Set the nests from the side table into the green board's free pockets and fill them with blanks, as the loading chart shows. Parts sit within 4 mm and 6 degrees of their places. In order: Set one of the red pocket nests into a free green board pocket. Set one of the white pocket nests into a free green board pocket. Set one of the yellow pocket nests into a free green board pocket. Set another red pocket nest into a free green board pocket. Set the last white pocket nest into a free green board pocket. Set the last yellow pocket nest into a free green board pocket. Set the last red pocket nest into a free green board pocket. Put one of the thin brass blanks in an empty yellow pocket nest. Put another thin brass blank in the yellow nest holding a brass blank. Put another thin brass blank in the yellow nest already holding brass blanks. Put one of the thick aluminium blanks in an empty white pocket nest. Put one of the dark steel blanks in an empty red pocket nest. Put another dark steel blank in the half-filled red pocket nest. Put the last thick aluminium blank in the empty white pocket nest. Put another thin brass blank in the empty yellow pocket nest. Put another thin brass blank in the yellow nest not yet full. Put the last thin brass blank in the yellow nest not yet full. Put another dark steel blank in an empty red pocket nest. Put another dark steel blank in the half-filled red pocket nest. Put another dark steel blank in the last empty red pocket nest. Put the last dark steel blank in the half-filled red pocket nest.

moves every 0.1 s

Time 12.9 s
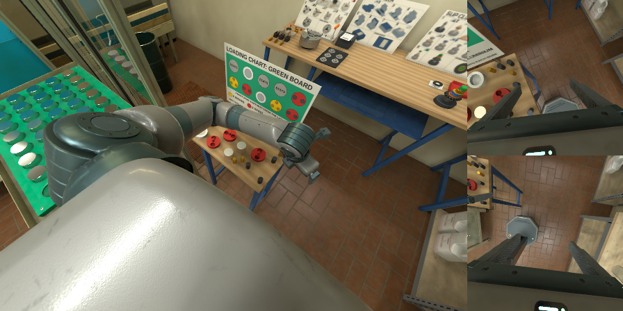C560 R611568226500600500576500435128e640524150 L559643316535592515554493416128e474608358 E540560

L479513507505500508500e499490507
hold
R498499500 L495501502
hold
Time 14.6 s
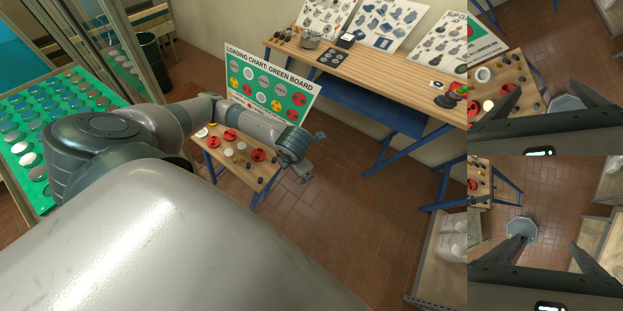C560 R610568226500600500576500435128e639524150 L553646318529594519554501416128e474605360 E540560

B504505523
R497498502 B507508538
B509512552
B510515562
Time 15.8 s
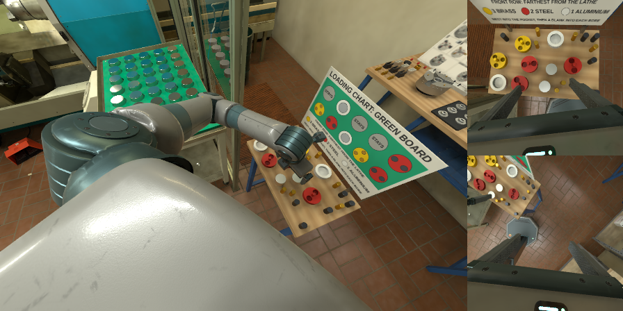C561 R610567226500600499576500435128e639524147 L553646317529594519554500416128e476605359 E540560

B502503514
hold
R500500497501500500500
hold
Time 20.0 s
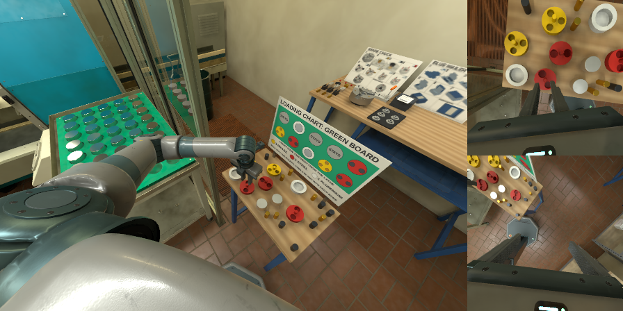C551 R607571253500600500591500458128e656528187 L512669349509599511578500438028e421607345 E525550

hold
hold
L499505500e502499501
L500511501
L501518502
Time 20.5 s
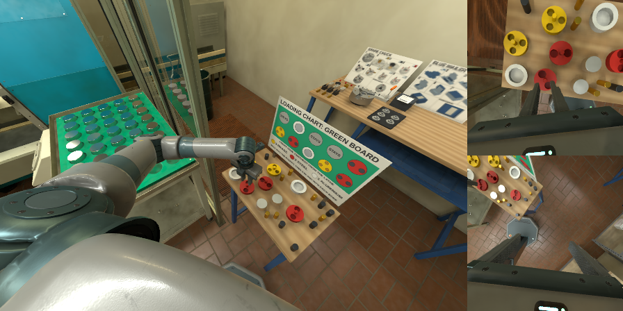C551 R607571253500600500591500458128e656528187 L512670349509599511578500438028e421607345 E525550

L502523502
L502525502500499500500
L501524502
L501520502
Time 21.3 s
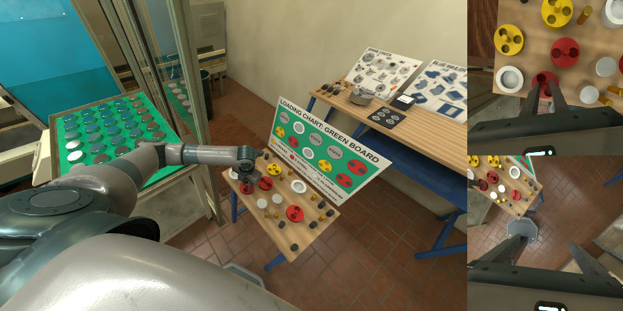C551 R607571253500600500591500458128e656528187 L513682351508599511579500438028e423611342 E525550

hold
hold
L499499500500500500472
hold
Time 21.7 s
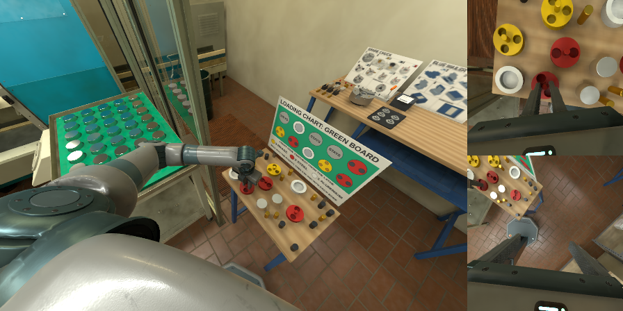C551 R607571253500600500591500458128e656528187 L513683351508599511579500438013e423612342 E525550

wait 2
L499498499
L499495499
L499489499
L498480499
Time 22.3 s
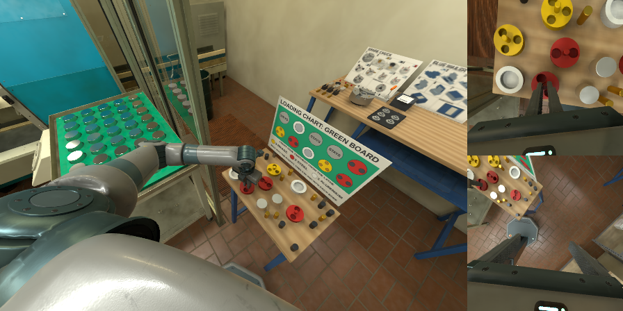C551 R607571253500600500591500458128e656528187 L514682351508599511579500438013e423611342 E525550

L498473498
L497468498
L498467498
L498471499
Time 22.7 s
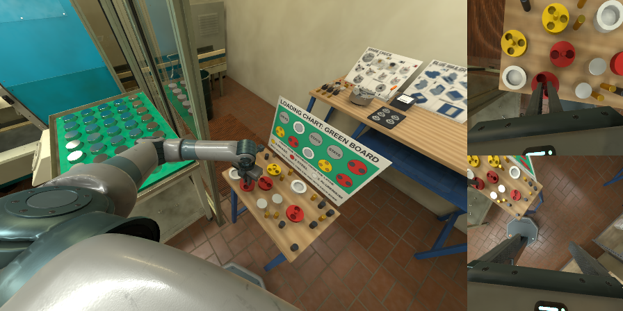C551 R607571253500600500591500458128e656528187 L513673350509599511579500439013e422608344 E525550

L499478499
L498487499
hold
hold
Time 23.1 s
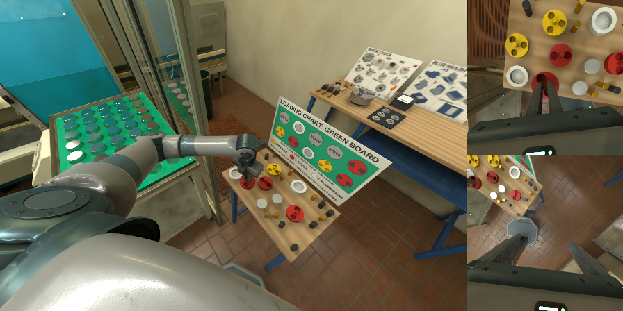C551 R607571253500600500591500458128e656528187 L513668350508599511579500438013e423606346 E525550

L499498499
hold
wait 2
L498494499
L495489499e497492504
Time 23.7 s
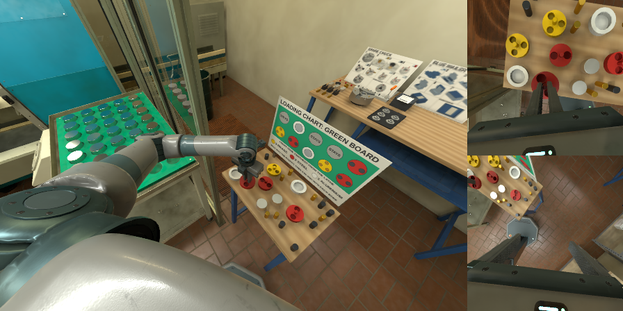C551 R607571253500600500591500458128e656528187 L513667350508599511579500438013e423606346 E525550

L487483497
L475479494500501500500
L459481490500502500500
L445485487500504500500
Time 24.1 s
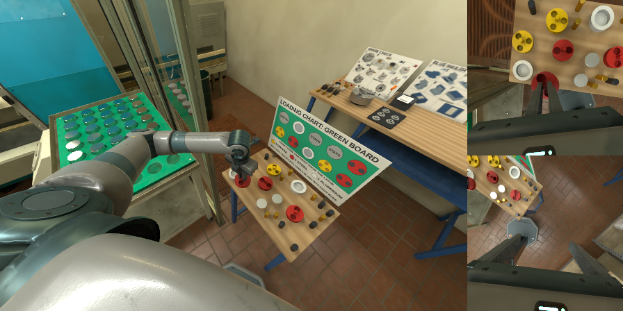C551 R607571253500600500591500458128e655528187 L505661348509599511578500437013e416602346 E525550

L433492485499505500500
L428496485499505500500
L425499487499506500500
L425499490500506500500
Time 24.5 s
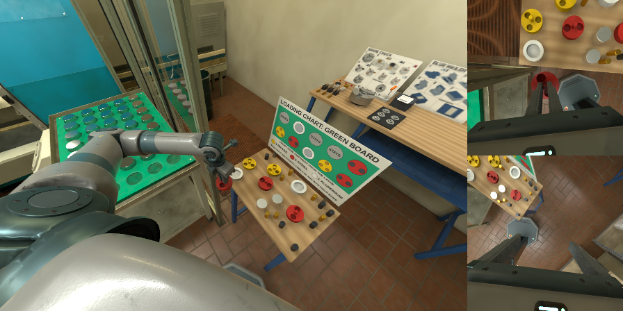C551 R607571253500600500591500458128e656528187 L483660344510599510574499433013e394596340 E525550

L424499495500506500500
L424499500500506500500
L425499507500507501500
L426499514500507501500
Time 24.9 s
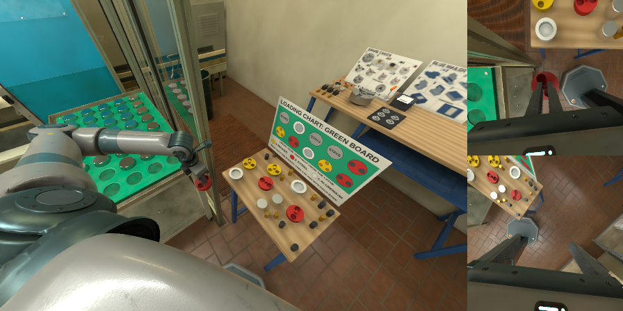C551 R608571253500600500591500458128e656528187 L459660345511599509569499428013e371582328 E525550

L429499524500507501500
L433499532500507500500
L438499541500507500500
L443498547501507500500
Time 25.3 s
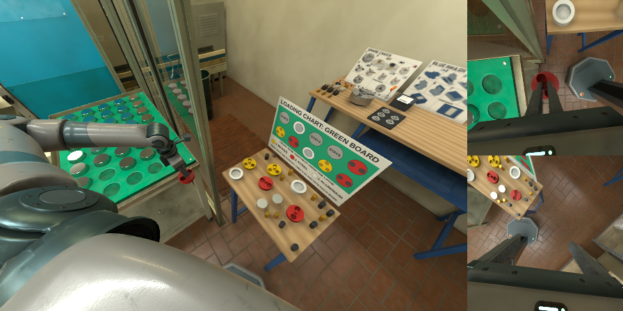C550 R608571253500600500591500458128e656528188 L438660355511599508563499422013e358567318 E525550

L447498552501507501500
L450498556501507501500
L453498558501507500500
L454498560501506500500
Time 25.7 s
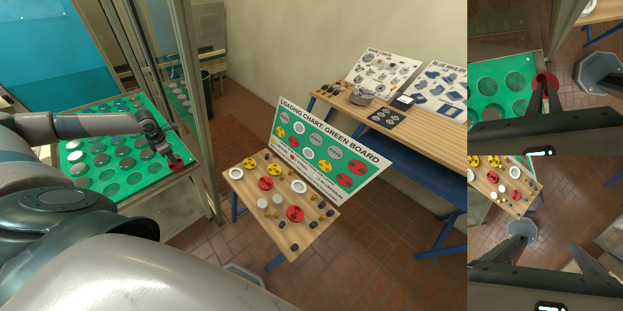C551 R608571253500600500591500458128e656528188 L423660371512599507557499418013e355562315 E525550

L456498561501506500500
L457499561501506501500e512510515
L459499561501506501500e516514519
L460499562501506501500e520514523
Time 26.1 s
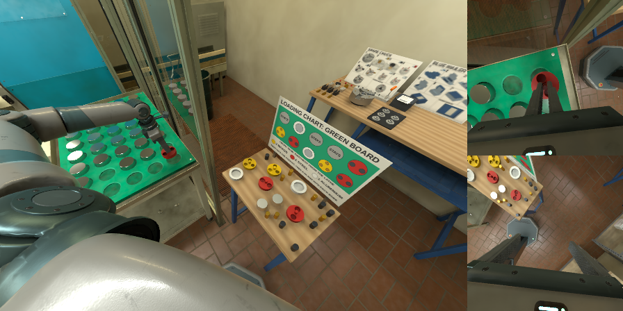C551 R608571253500600500591500458128e656528187 L409660391512599506552499414013e358565319 E525550

L461500561501506501500e525519527
L462502560501505501500
L466507553501504501500
L472514544501503501500
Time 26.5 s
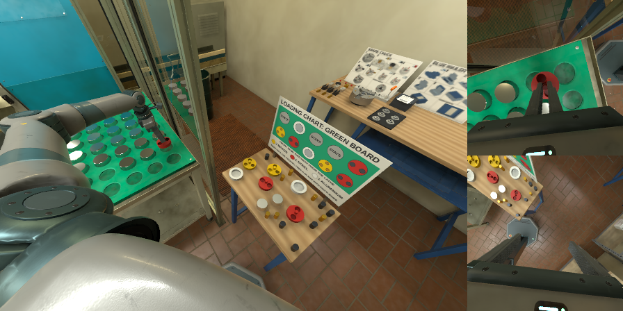C551 R608571253500600500591500458128e656528187 L396662413513599505546499411013e367571328 E525550

L481522530
L489527518
L495526508
L499521502
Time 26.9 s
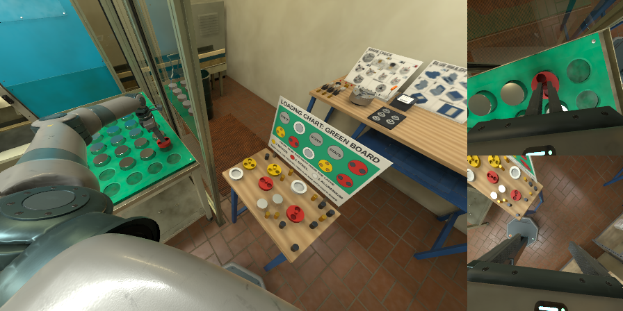C551 R608571253500600500591500458128e656528187 L392670419513599506545500411013e375578333 E525550

L500512499
hold
hold
hold
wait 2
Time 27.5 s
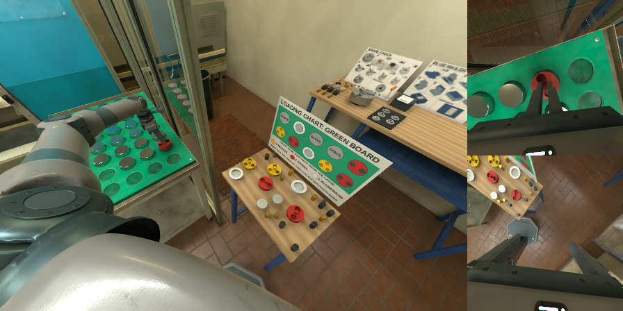C551 R608571253500600500591500458128e656528187 L392673419512599506545500411013e376579334 E525550

hold
L502497498
hold
hold
L501498498
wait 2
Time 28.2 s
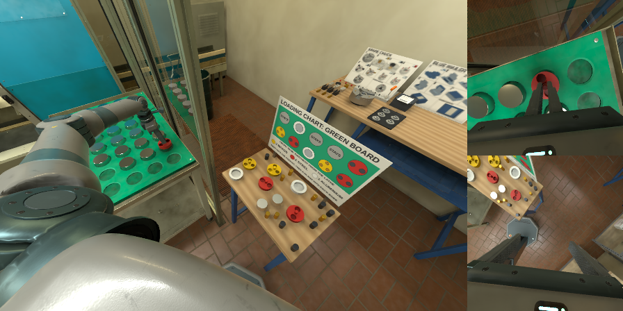C551 R608571253500600500591500458128e656528187 L392672419512599506545500411013e376579334 E525550

hold
L500501498
L500503497500501500500
L500505497
L501506497
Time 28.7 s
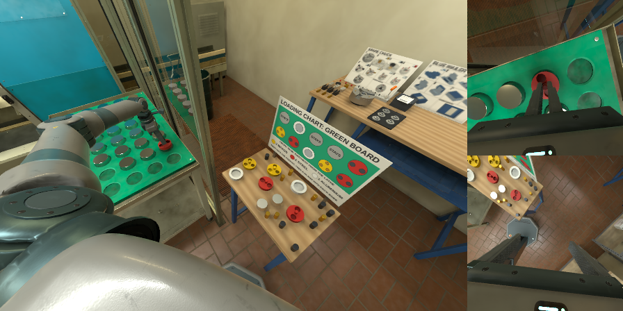C551 R608571253500600500591500458128e656528187 L392674419512599506544500410013e376580334 E525550

L501505498
L501504498
L500504498
L500504498
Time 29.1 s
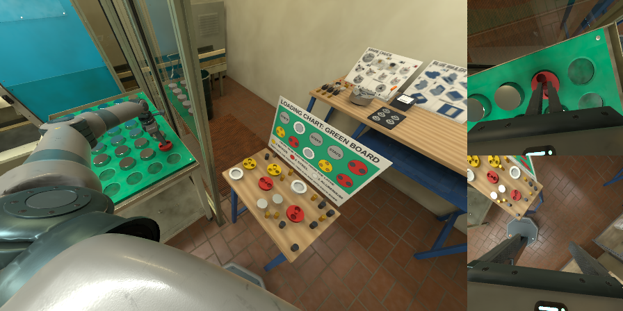C551 R608571253500600500591500458128e656528187 L392676418512599506544500410013e377581334 E525550

L501505499
L501505499
L501506499
L500505499500502500500
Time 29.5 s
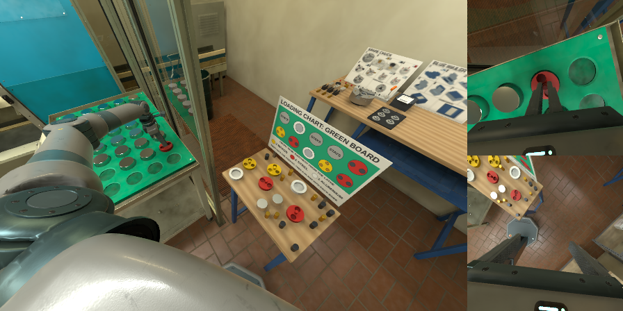C551 R608571253500600500591500458128e656528187 L392678418512599506544500410013e378582334 E525550

L500503498500508500500
L500501498500515500500
L500500498500517500500
L500500499500515500500
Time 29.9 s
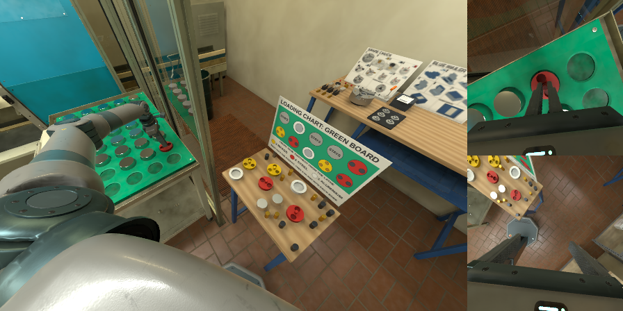C551 R608571253500600500591500458128e656528187 L392678419513599504531500405013e379583335 E525550

L500500499500507500500
L500500499500499500500
L500500499500495500500
hold
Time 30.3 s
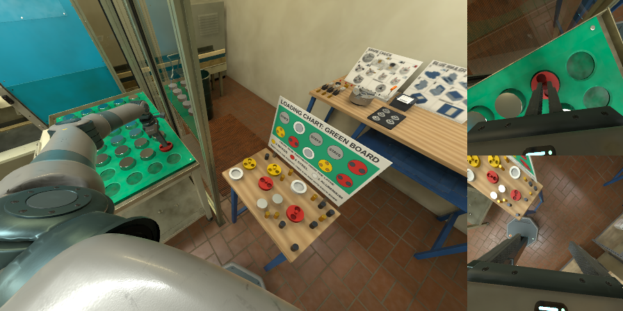C551 R608571253500600500591500458128e656528187 L392678419513599504530500405013e379583336 E525550

hold
hold
hold
L500501498500500500514
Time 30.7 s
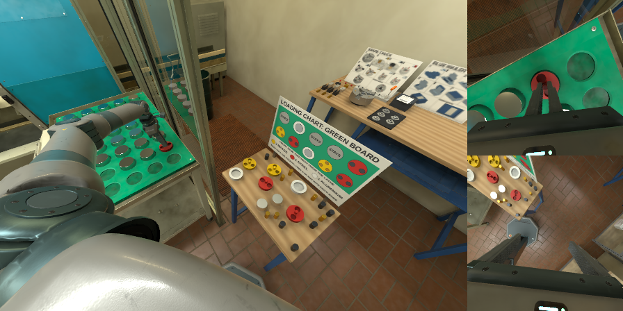C551 R608571253500600500591500458128e656528187 L392678419513599504531500405014e379583336 E525550

L500501498500500500509
hold
hold
L500495499
L500491499
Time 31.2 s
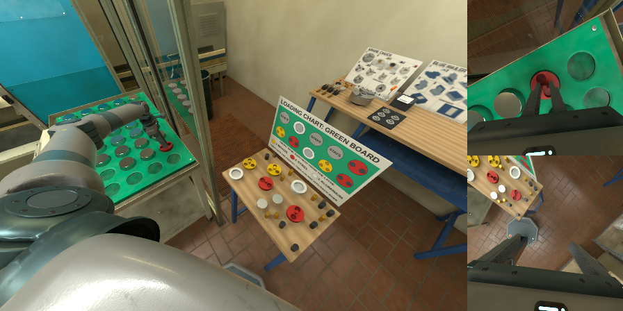C551 R608571253500600500591500458128e656528187 L392679418513599504531500405022e379583335 E525550

L501483499
L501474498
L503468494e486480496
L506467486e480478491
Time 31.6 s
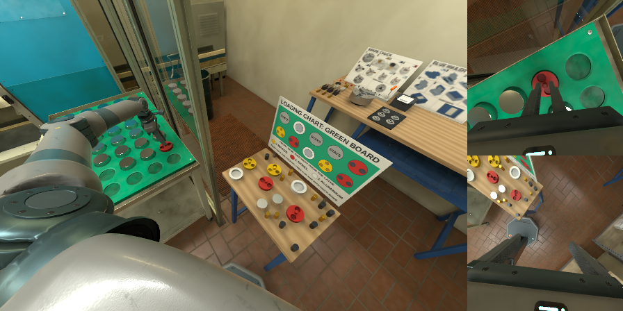C551 R608571253500600500591500458128e656528187 L392674418513599504531500405022e376580334 E525550

L515472475500498499500
L523479462500496499500
L531486451500493499500
L537491444500491498500
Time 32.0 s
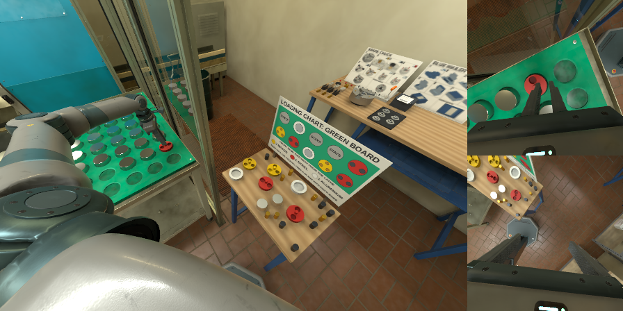C551 R608571253500600500591500458128e656528187 L397666411513599505534500406022e366572327 E525550

L540495439500489498540
L542497438500488497540
L543499438500488497540
L544499438500487497529
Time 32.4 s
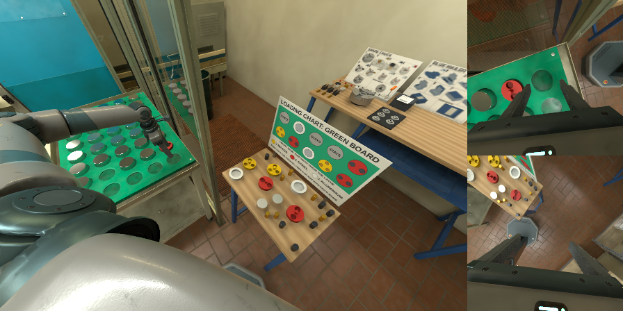C551 R608571253500600500591500458128e656528188 L410664392514599508545501411076e358566319 E525550

L544499439500487497500
L545499440501487497500
L546499441501487497500
L549499443501486497500
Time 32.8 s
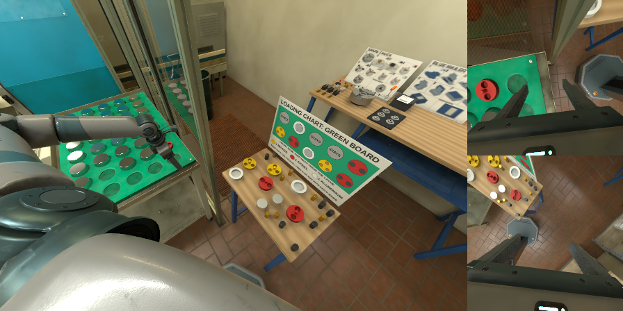C551 R608571253500600500591500458128e656528188 L426664371514598512559501419091e355563315 E525550

L551499446500486498500
L553499449500486498500
L557499455501486498500e520530519
L561499462501486498500
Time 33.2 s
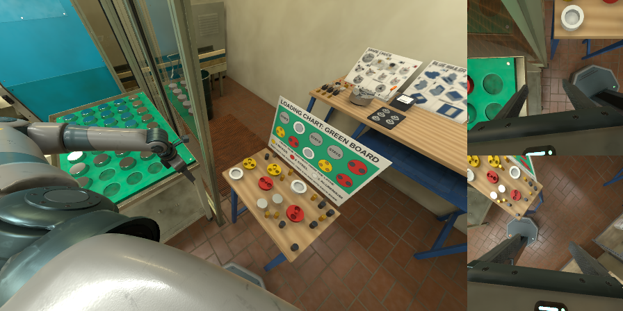C550 R608571253500600500591500458128e656528188 L442664355514598515571500429091e358569318 E525550

L565498471501486498500
L569499479501486498500
L571498488502486498500
L572498496502487498500
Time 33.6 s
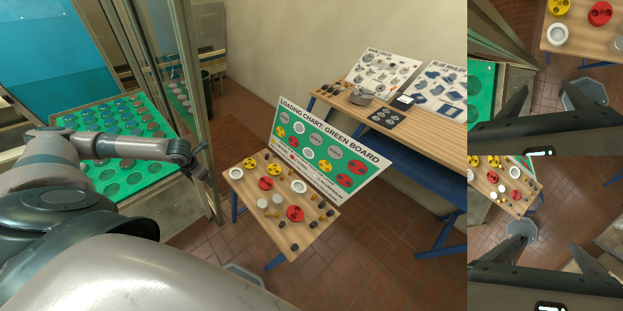C550 R608571253500600500591500458128e656528188 L464664347513597518581500441091e371585328 E525550

L571498506502488498500
L569499515501488499500
L563499526501489499500e567529528
L553501536501490499500e559518524
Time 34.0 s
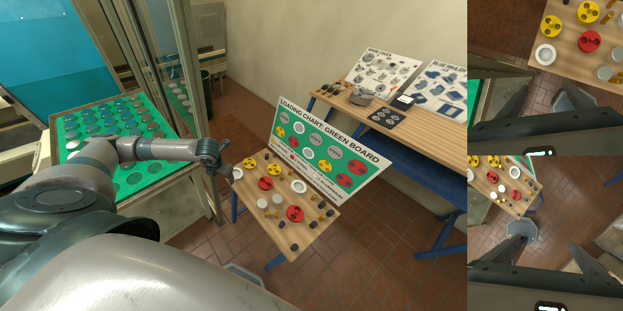C551 R608571253500600500591500458128e656528188 L486664351512597521588500453091e393600337 E525550

L540503541501492499500
L527508541501494499500
L515511533
L507513522
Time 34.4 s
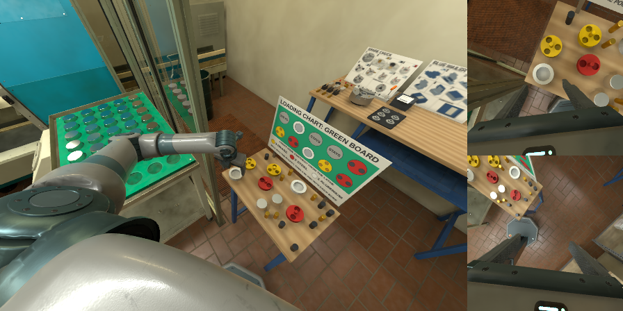C551 R607571253500600500591500458128e656528187 L496666362510597523591500460091e405602342 E525550

L502511512
hold
L500502501501500500500
hold
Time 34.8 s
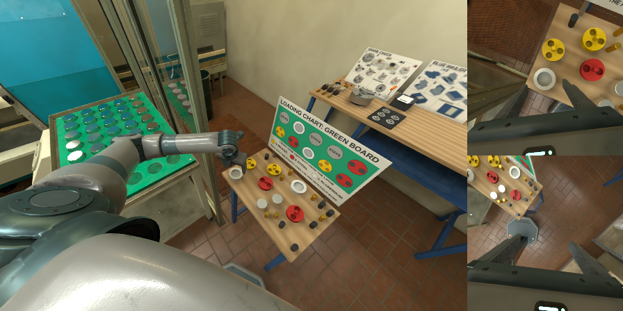C551 R607571253500600500591500458128e656528187 L498669367511597523592500460091e406603342 E525550

hold
hold
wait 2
L498500500
L497500500
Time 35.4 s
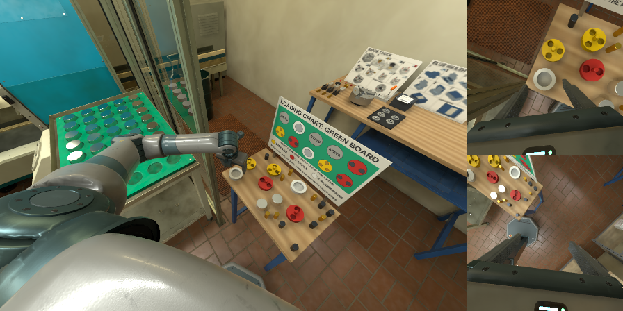C551 R607571253500600500591500458128e656528187 L498669367510597524592500460091e407604342 E525550

hold
hold
hold
L500505501
L501512503
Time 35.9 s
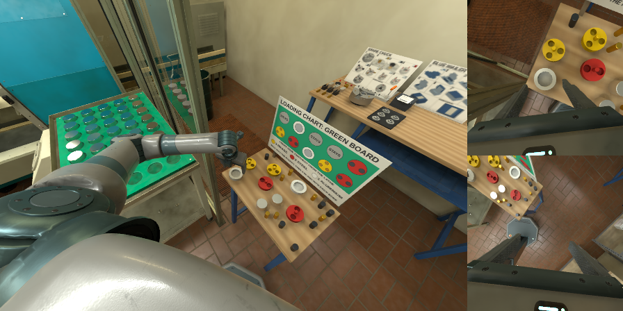C551 R607571253500600500591500458128e656528187 L498669367510597524592500460091e406604342 E525550

L502522505
L502528507
L502530507
L502529507
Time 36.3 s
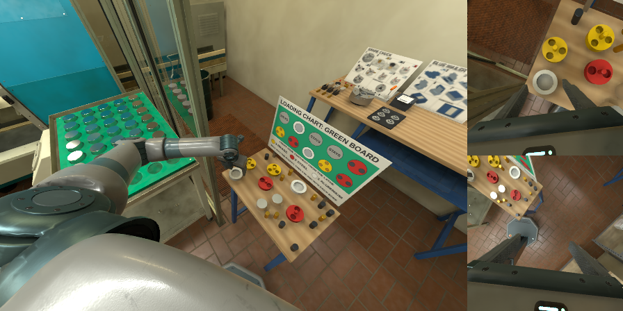C551 R607571253500600500591500458128e656528187 L499678369510597523592500460091e408607340 E525550

L502524506
L501518504
L500512502
L500507501
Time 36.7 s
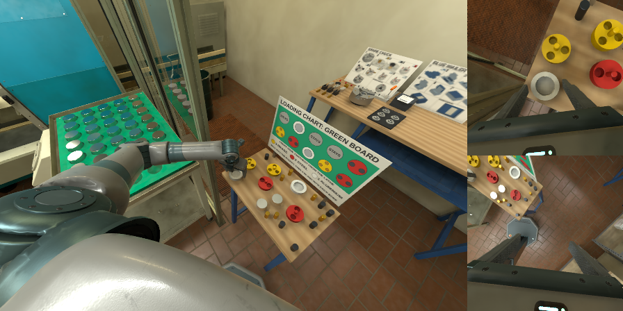C551 R607571253500600500591500458128e656528187 L499684371510597523592500460091e409610339 E525550

L500503501
hold
L499500500
hold
L499499499500500500460
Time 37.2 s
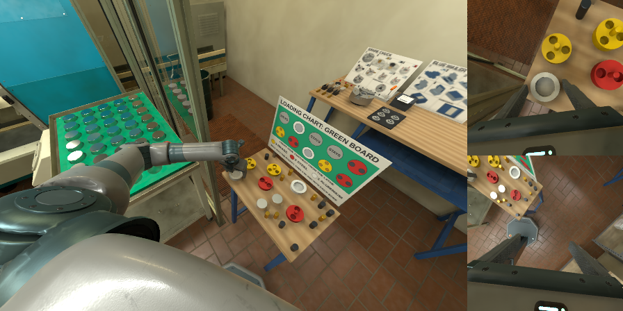C551 R607571253500600500591500458128e656528187 L499686371510597524592500460091e410610339 E525550

L499499499500500500460
L499499499500500500460
L499499500500500500490
L499497499500500500490
L499492499500500500490
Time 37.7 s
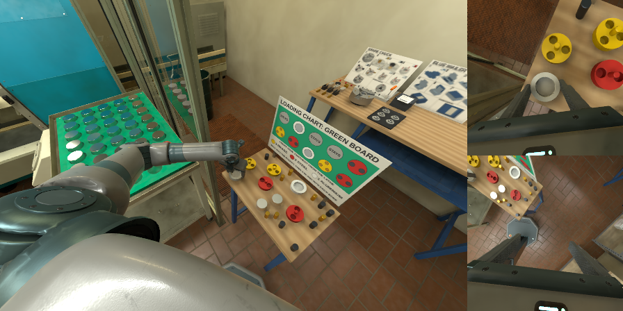C551 R607571253500600500591500458128e656528187 L499686371510597523592500460076e410610339 E525550

L499485498e499492505
L498476498
L498470497
L497467497
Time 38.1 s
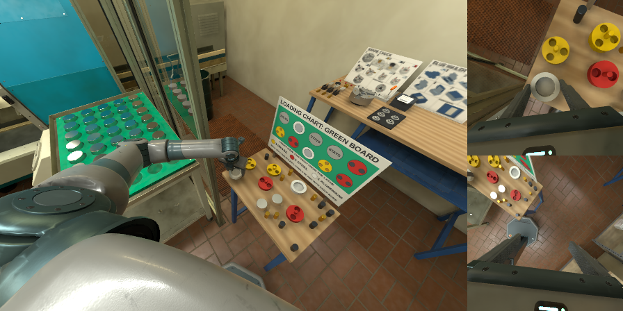C551 R607571253500600500591500458128e656528187 L499681371510597524592500460076e409607340 E525550

L498469497
L498475497
L499482498
hold
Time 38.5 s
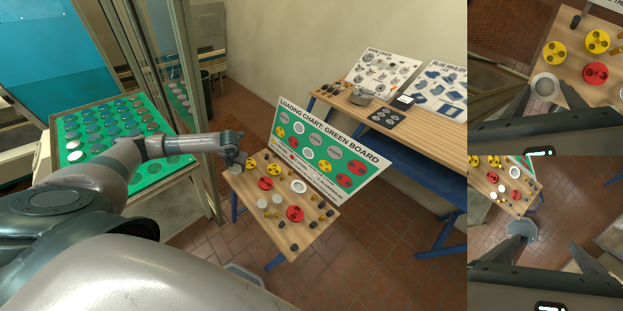C551 R607571253500600500591500458128e656528187 L499671370510597524592500460076e408604342 E525550

L499495499
hold
hold
L498494498
L498489496
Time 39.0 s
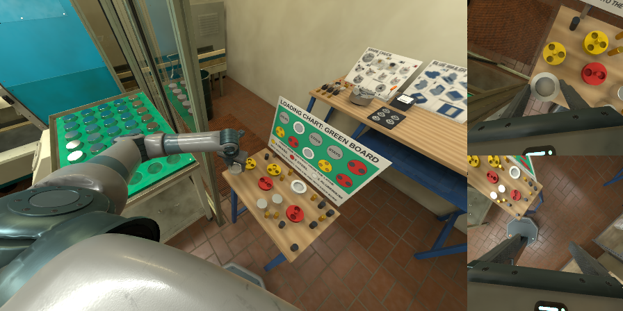C551 R607571253500600500591500458128e656528187 L499670370510597523592500460076e408604342 E525550

L496483487500499500500
L492480477500497500500
L482481464500493500500
L471486456500490500500e477499490
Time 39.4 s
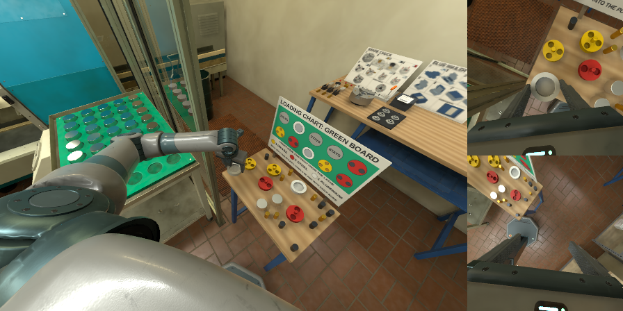C551 R607571253500600500591500458128e656528187 L497665364510597524593500463076e405603342 E525550

L456492455500486500500e466497485
L444496460500484500500
L433499470499483500500
L427499481499482500500
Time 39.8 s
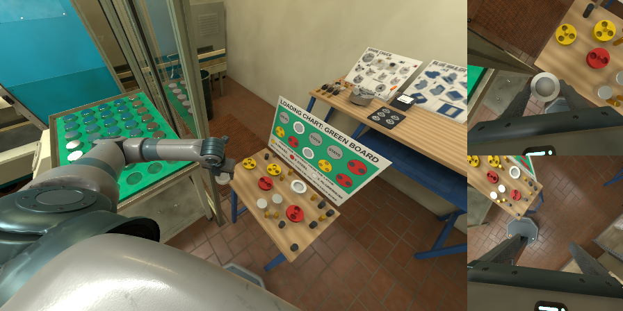C551 R607571253500600500591500458128e656528187 L481663351506596526598500478076e392601336 E525550

L424499492499481500500
L423499500500480500500
L423500506500480500500
L423499509500480500500
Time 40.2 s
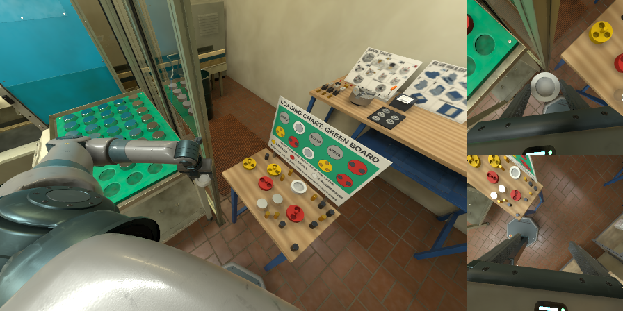C551 R608571253500600500591500458128e656528187 L457663350501597526600499500076e373590326 E525550

L423499511500480501500
L422499511500479501500
L422499511500479501500
L423499511500478500500
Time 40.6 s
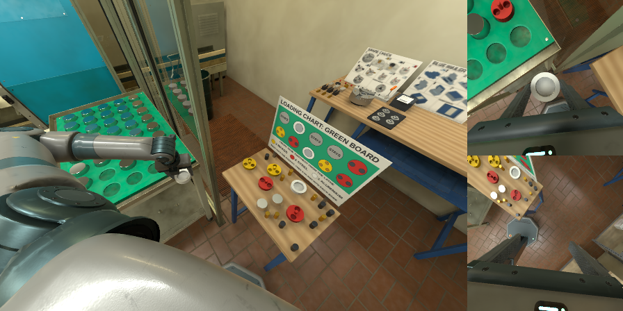C551 R608571253500600500591500458128e656528188 L432663354494597525597500523076e358573316 E525550

L423498510500478500500
L423498510501478500500
L423498510500478500500
L423498510500478500500
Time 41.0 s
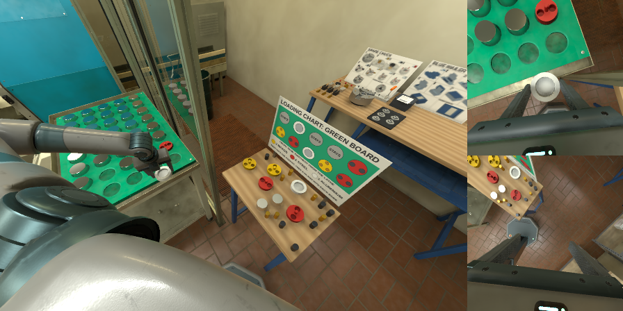C550 R608571253500600500591500458128e656528188 L408663358488597523589500546076e350555309 E525550

L423499509500479500500
L423499509500479501500e493465485
L423499509500479501500e494473485
L423498509500479501500
